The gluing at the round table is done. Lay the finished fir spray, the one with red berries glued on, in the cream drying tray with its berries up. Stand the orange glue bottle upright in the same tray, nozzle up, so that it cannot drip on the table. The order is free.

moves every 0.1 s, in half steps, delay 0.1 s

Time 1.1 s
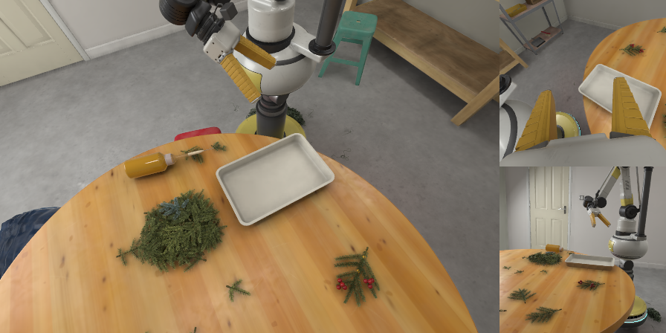C560 R508603370573563474468497405111e502486441

hold
R500504500
R500518500e500518500
R500534500e502536502
R500546500e498546498
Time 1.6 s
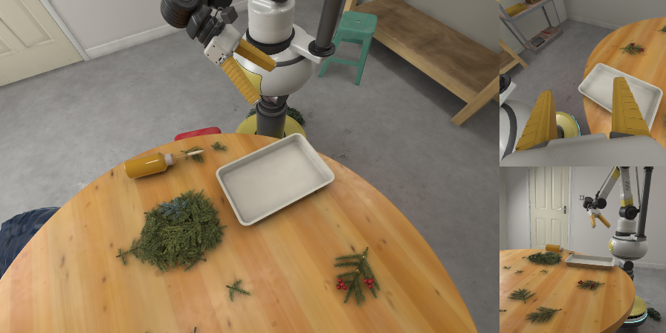C560 R508607370573563474468497405111e502490440

R500552500e492546490
R500550500e492544492
R500542500e498542498
R500542500e500542502
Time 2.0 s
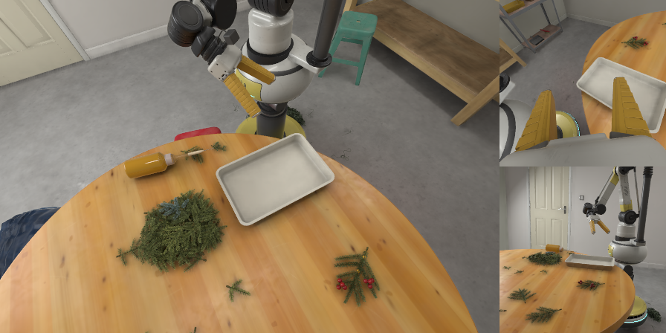C560 R509618370573563474468497405111e501500439

R500542500e500542500
R500532500e508538510
R500514500e512524514
R500504500
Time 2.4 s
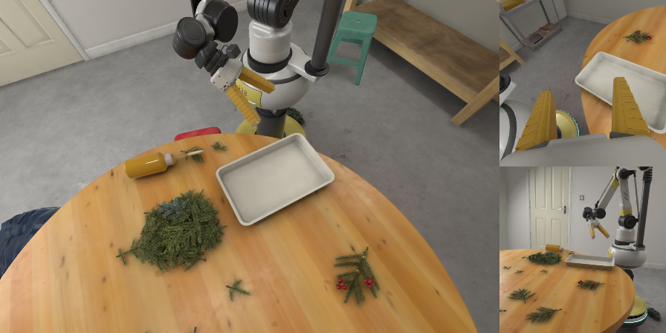C560 R509624370573563474468497405111e502508441

hold
hold
hold
R508506486496498506500
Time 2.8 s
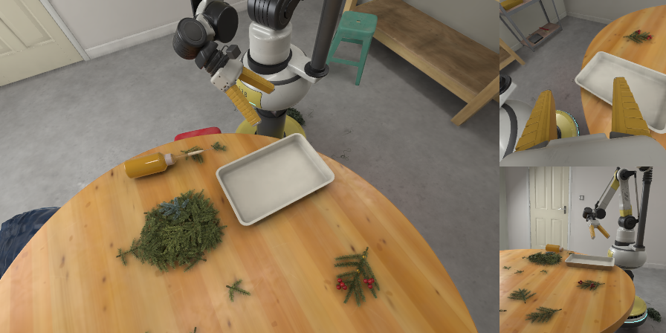C560 R509624370573563474468497405111e502508441

R519510471494494512500
R527512459491490516500
R532514453487490520500
R538516443485488523500
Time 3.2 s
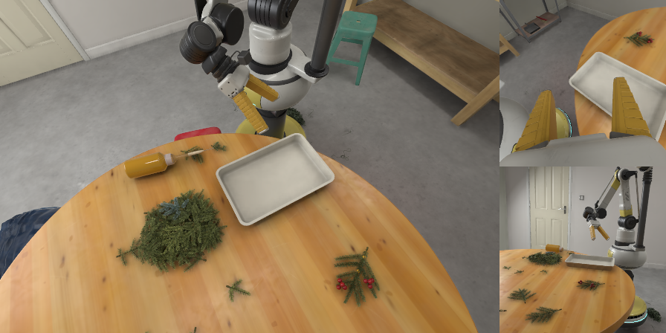C560 R514627361567570474475488404111e505508439

R544518435483486527500
R544520432481486529500
R546518432481484529500
R546516432481484529500
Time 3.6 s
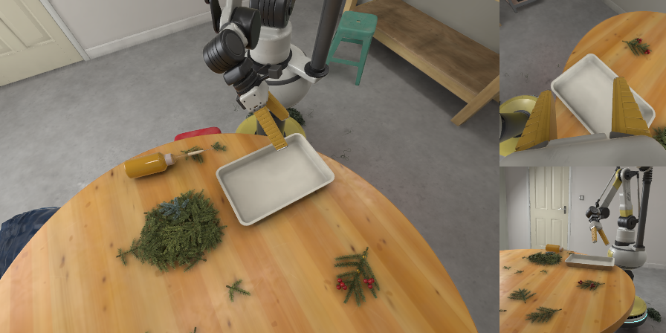C560 R524631347554579472491472404111e509508436

R544516432481486529500
R544514433481486531500
R542514435481486531500
R544514435483484531500
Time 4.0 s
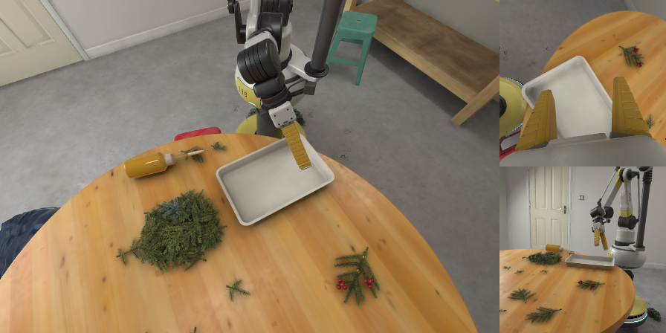C560 R534635332538586467510460409111e514509431

R544512435485484531487
R542512437485484531500
R542512439485484531474
R542510439485486531500
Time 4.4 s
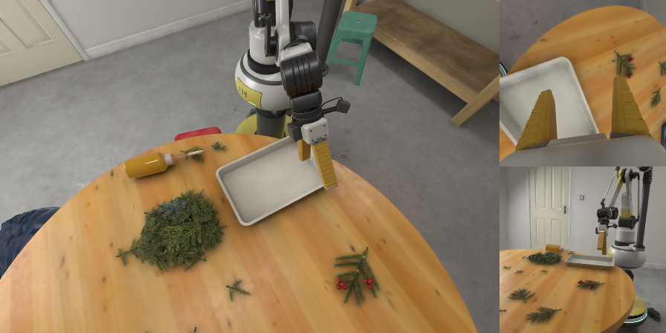C560 R543637319521590461532456416109e519512423

R540510439487486532462
R540510441489484534500
R542512441489484534487
R544512441489486534500
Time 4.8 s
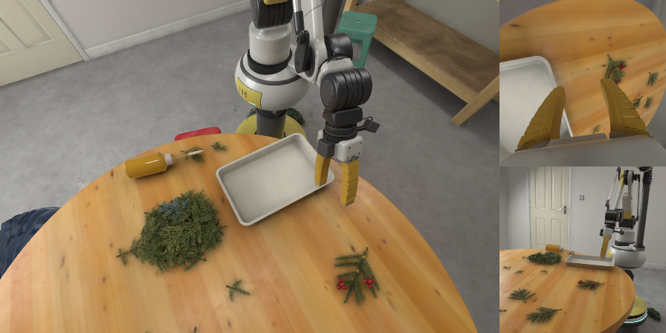C560 R553640306504589455552460425059e528517414

R542510443491486534486
R542510443493484534500
R542512445493486534486
R540512447493488534500
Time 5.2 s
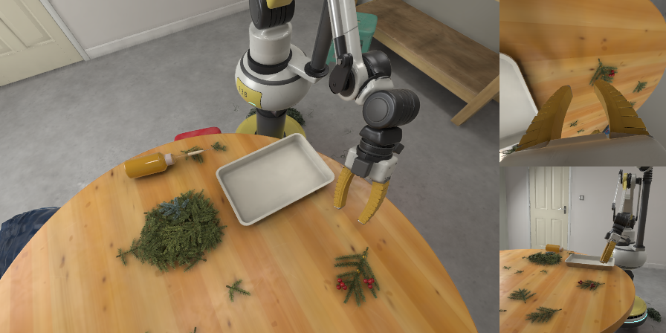C560 R562642293486585449569471433033e537525405

R542512447493486536485
R540514451493486536500
R534512457495490532500
R525512467497492528500
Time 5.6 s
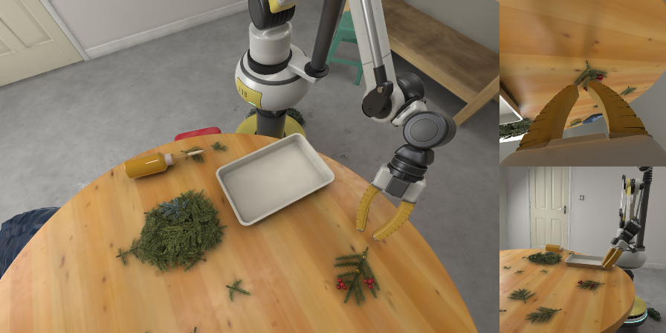C560 R570645282470577444580489441019e548536397

R521514475497492524500
R513518480497494518500
R507522484498496512500
R498528490
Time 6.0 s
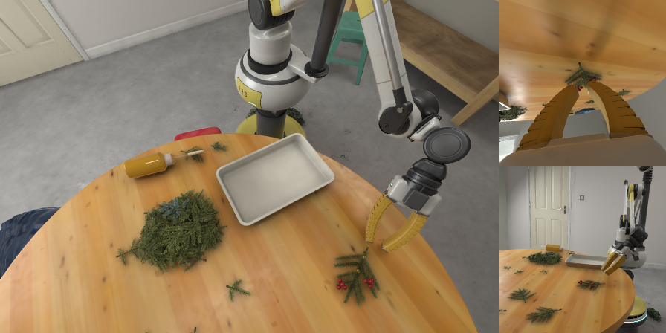C560 R573649278462571441584500445019e553544392

R496530494500500502500
R496520496
hold
hold
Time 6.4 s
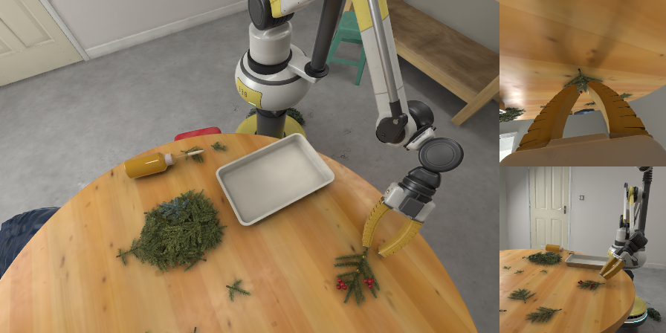C560 R573653277461571441584500445019e554547390

hold
hold
R498504498
R496508496
R496510494
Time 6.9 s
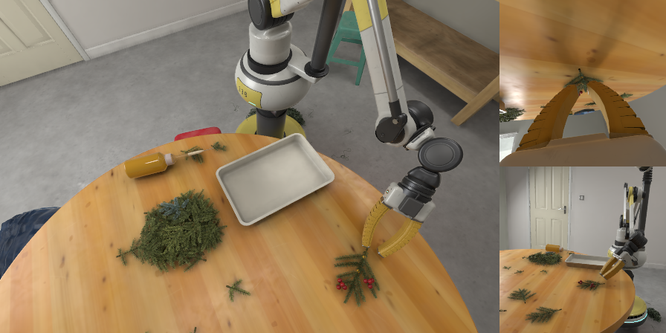C560 R572654276461571441584500445019e554547390

R498510496
R498510496
R496508496
R496508496
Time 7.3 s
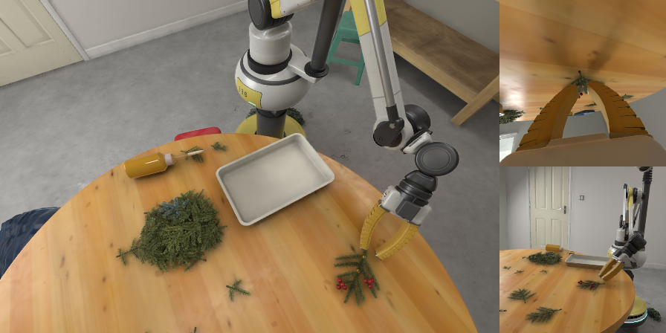C560 R572656275461571441584500445019e554549388

R496510496
R498512496
R498512498
R500512498
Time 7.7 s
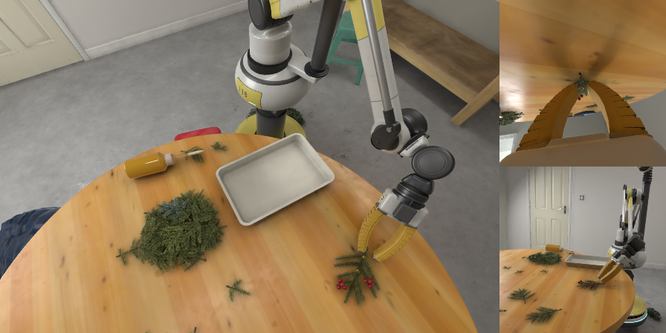C560 R571658274461571441584500445019e554551387

R498510498
R498510498
R500510500
R500512500
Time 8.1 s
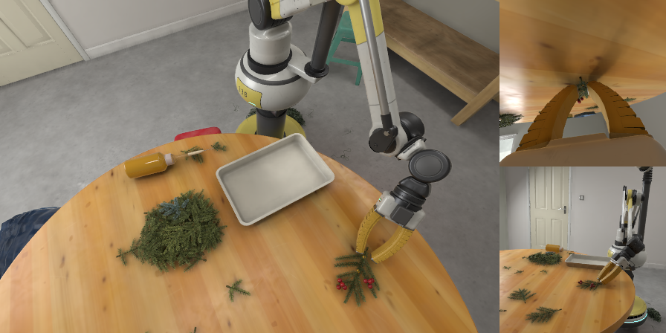C560 R571660274461571441584500445019e555552386

R500512500
R500510500
R500500500
hold
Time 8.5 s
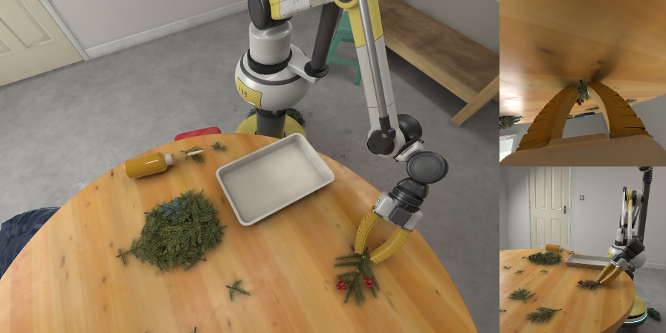C560 R571662274461571441584500445019e555553386

hold
hold
hold
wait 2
R500502500500502500490
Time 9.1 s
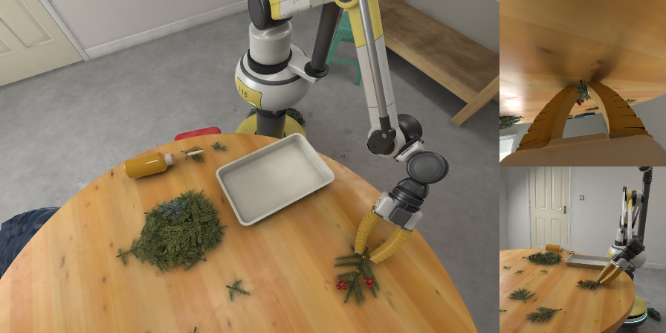C560 R571662274461571441584500445019e555553386

R500502500500502500490
R500502500500500500490
hold
R500502500500500500494
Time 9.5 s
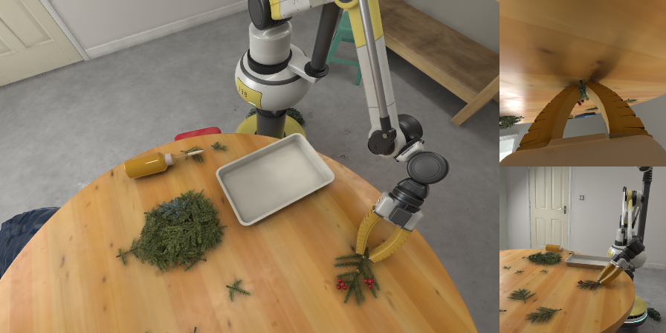C560 R571662274461571441583500445010e555553386

hold
hold
hold
R500500496500500500509
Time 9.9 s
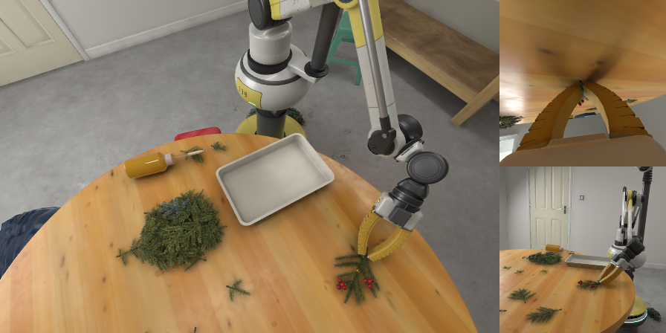C560 R571662274461571441583500445004e555553386

R498500494500500500495
hold
hold
hold
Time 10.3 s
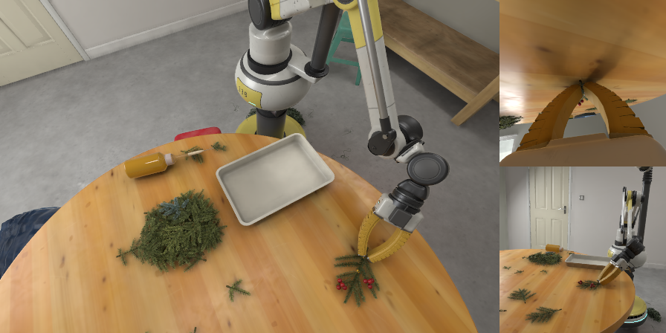C560 R570662274461571441583500445009e555553386

hold
hold
R500502498
hold
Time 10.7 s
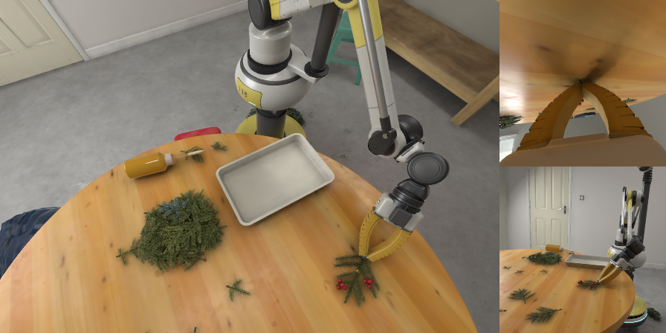C560 R571661274461571441583500445000e555553386

hold
hold
R508504502500504500500
R516504507500510500500
R526504511502514500500
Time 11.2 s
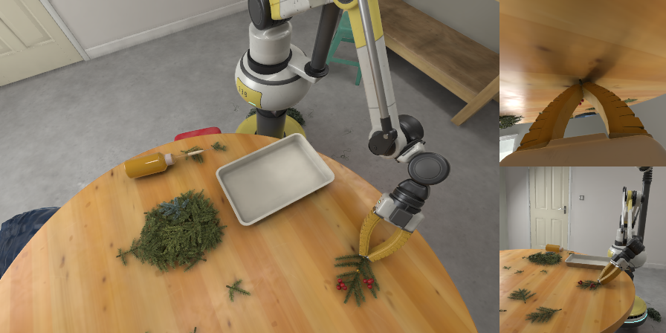C560 R571661274460571442582500443000e556554386

R532504513502518498500
R541504517502524496500
R549504522504526496500
R559506528506530496500
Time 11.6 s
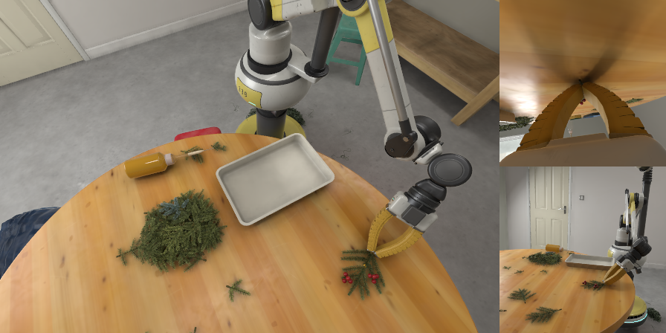C560 R579661277452572450572500431000e562559386

R565506530506532492500
R567506530506530492500
R561506530506526490500
R557506528506522490500
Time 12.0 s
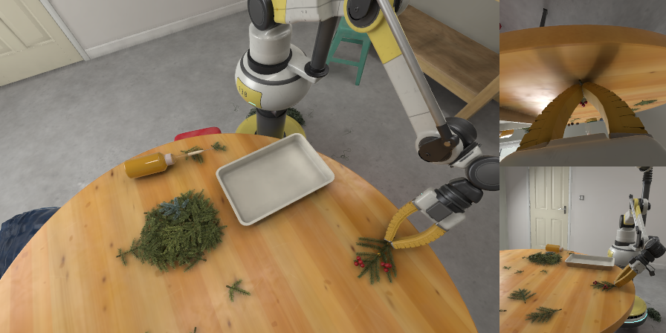C560 R592662284446577465555500417000e568569386

R549506524506518490500
R539506519504512492500
R527506515502508494500
R518504509
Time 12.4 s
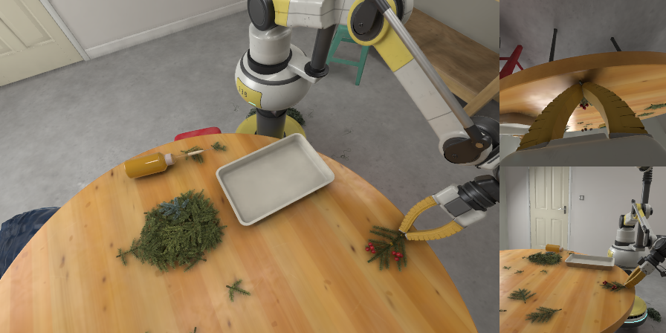C560 R602662289448581474545500411000e571574387

hold
hold
hold
R500498500
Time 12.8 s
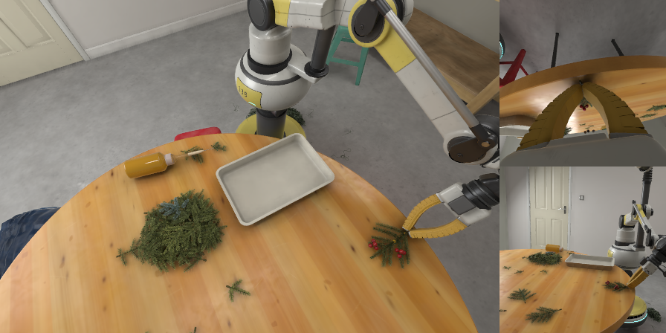C560 R603662289448582475544500410000e572574387

R498494498
R492496494
R488500492
R490504496
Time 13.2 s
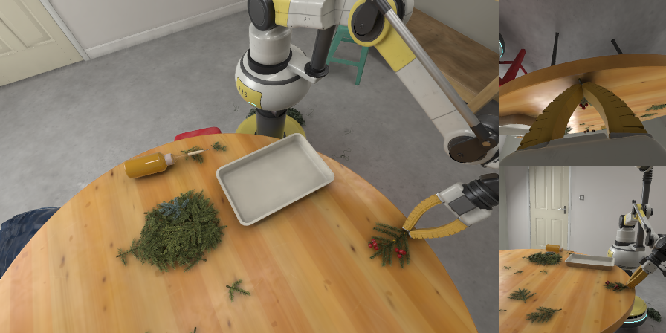C560 R602661288448582475544500410000e571574386

R496504500
hold
hold
R500502500
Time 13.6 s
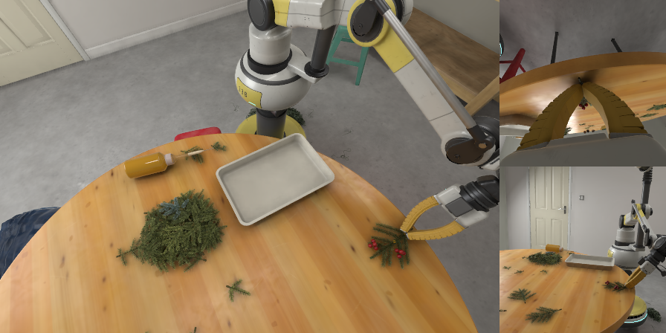C560 R601662288448582475544500410000e571574386

R500504500
R504506502
R512506506502500498500
R520504509
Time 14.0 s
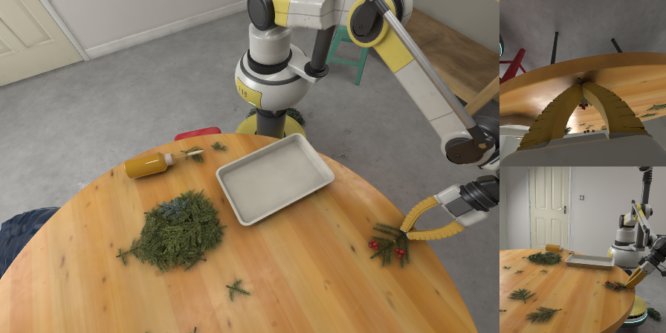C560 R602662289449582475544500410000e571574386

R526504511
R528504513500500498500
R524502511500500498512
R514502506
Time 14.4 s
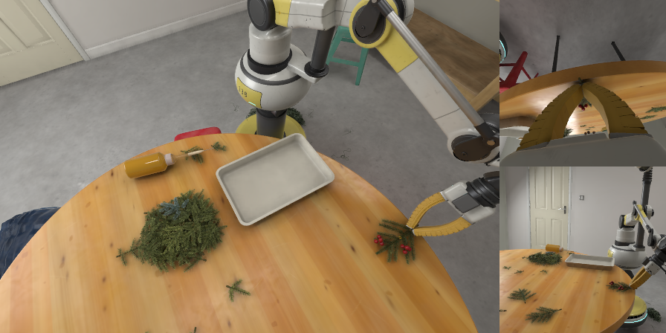C560 R607662291449583475544500410000e573575388

R506502502
R502502500
hold
hold
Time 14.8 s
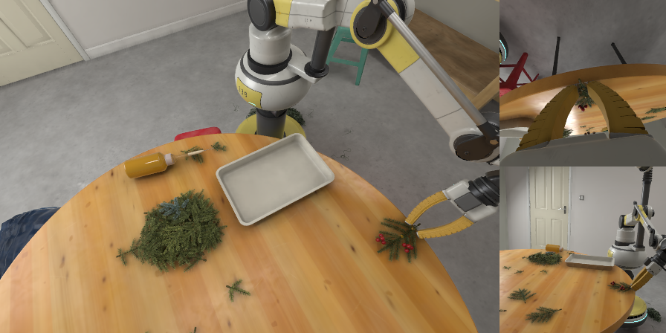C560 R608662291449583475544500410019e573576388

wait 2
R512502506502498494500
R522506511504496490500
R516508509504498492500
R504512502
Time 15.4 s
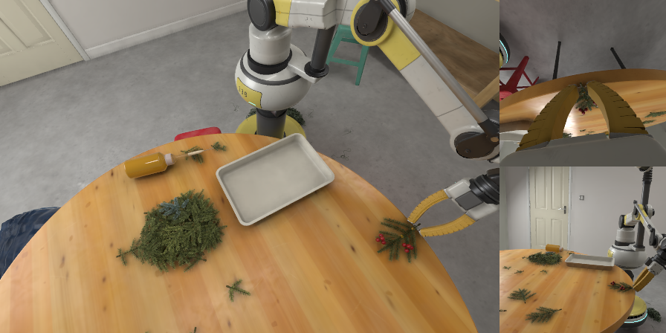C560 R611663293454585476545500411019e573574388

hold
hold
R500502500500500500481
hold
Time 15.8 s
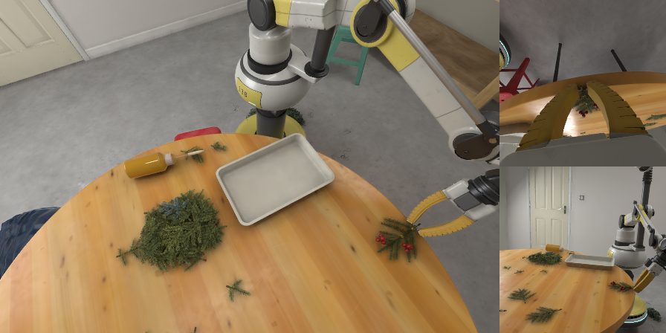C560 R611664293454586477545500411018e573575388

hold
hold
R500500500
hold
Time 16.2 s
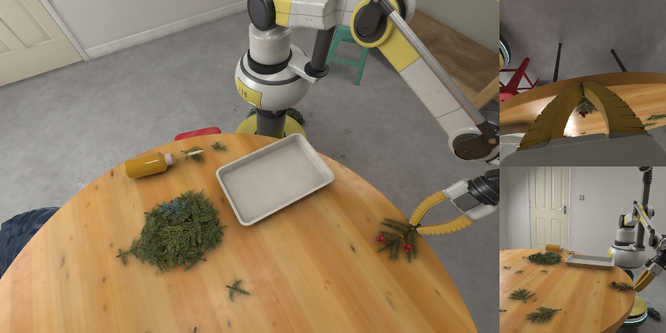C560 R611664293454586477545500411003e573575388

hold
hold
R500492500
R500480500
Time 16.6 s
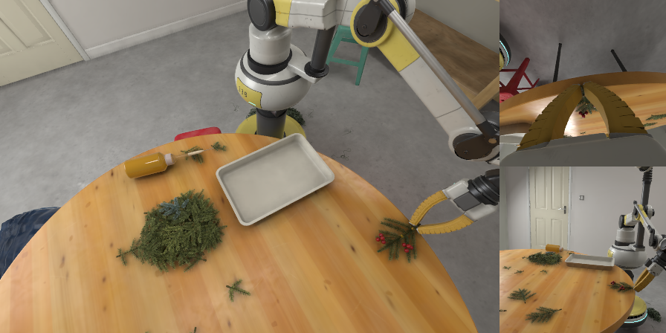C560 R611663293454586477545500411003e573574388

R498470502
R494462502500498500500
R482460507
R467464515500498500500
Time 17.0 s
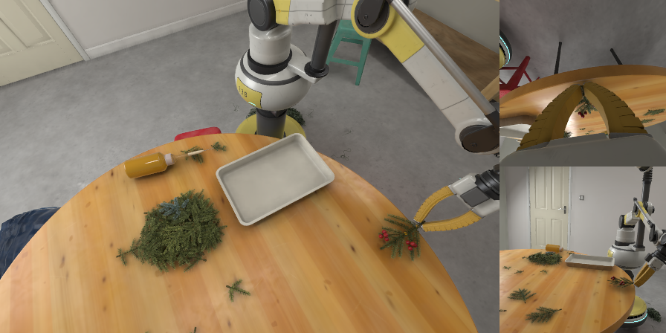C560 R609656294454586476546500411003e571567390

R451464520500496500500
R437466526
R425472531502498502500
R415480537502498502500
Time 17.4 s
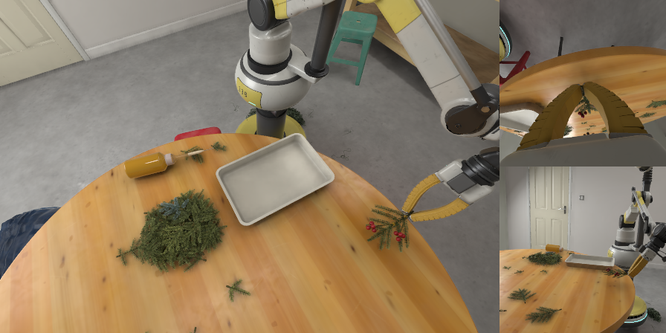C560 R596649299455586475548500412003e564550394

R405490541500496502500
R400498545
R400502545502498500500
R402502543502496500500
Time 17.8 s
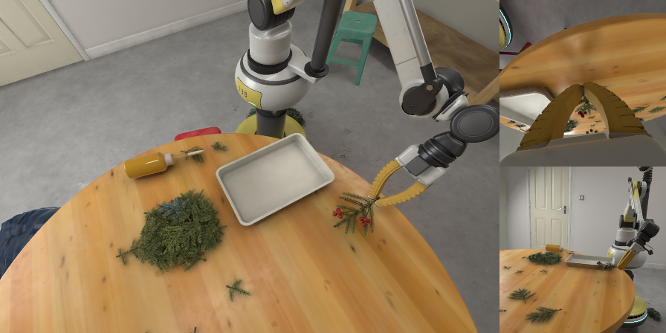C560 R574648308456586473551499414003e553535401

R400502545502496502500
R402500545502498502500
R400500547502498502500
R400498547500498502500
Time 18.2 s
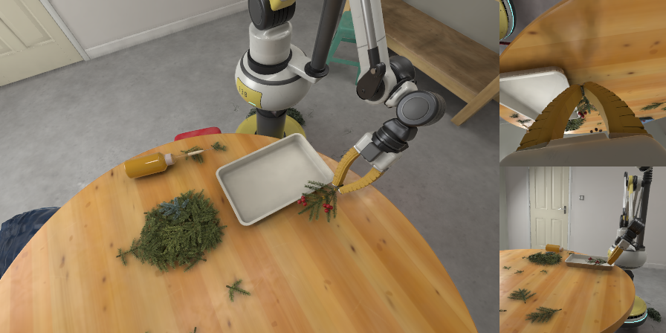C560 R552648318457586472554500416003e542525407

R404498545500498502500
R408500545502496500500
R417500541
R425500537500498502500
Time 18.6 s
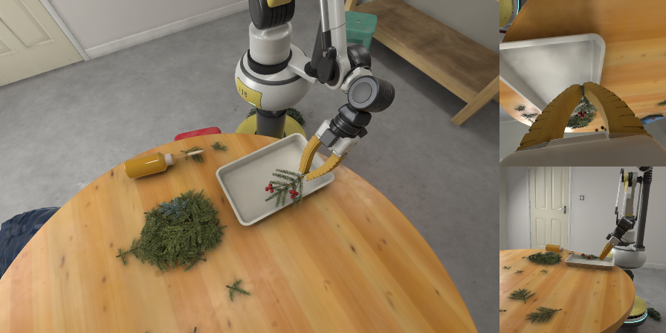C560 R532648328458586471556500417003e533519413

R437504532
R447506526500498502500
R459510519
R474516513502498500500
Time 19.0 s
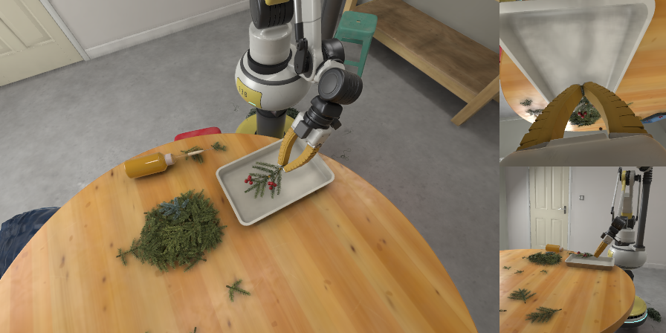C560 R520649334458586470557500418003e528517415

R486524508
R496526502
R500516500
R500504500500500500500
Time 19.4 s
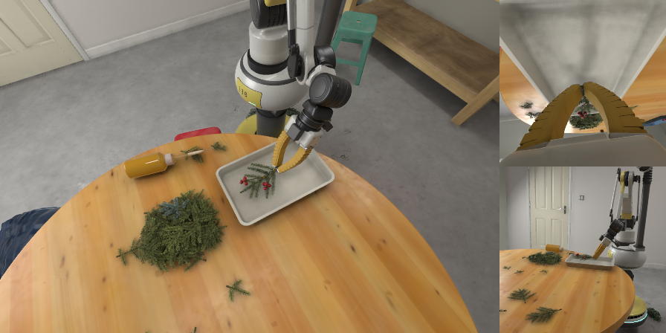C560 R518654335458586470558500419003e528519411

hold
R500500500
R500502500
R500512500502500498500
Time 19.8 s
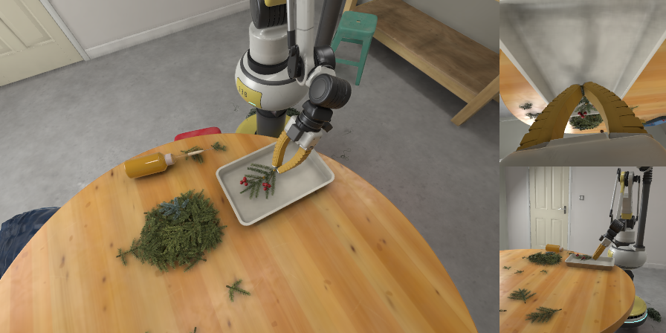C560 R518654335458586470558500419003e528519411

R500522498504500494500
R498526498
R498524500502500498500
R500518500
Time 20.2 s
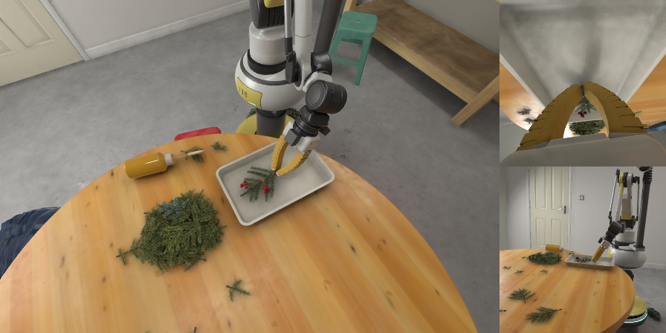C560 R517659335461587472558500419003e529521407

R502514500500500498516
hold
R500502500500500500500
hold
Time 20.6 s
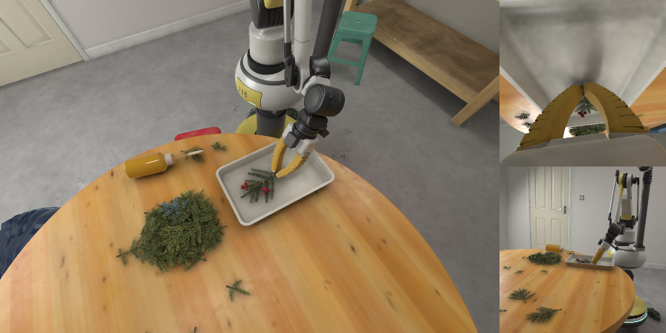C560 R517661335461588472558500419003e529522405

hold
hold
hold
hold
R500486500
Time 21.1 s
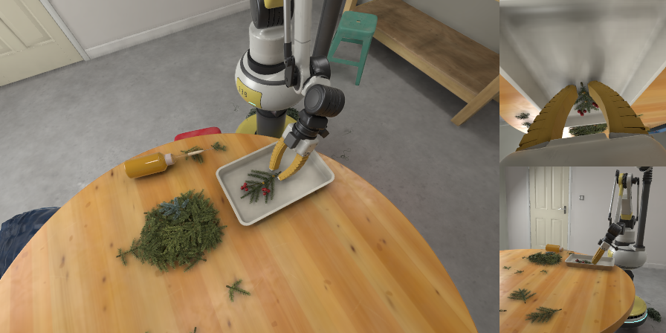C560 R517661335461588472558500419023e529523405

R502470500
R500462502
R494464502498502502500
R476470501496502506500
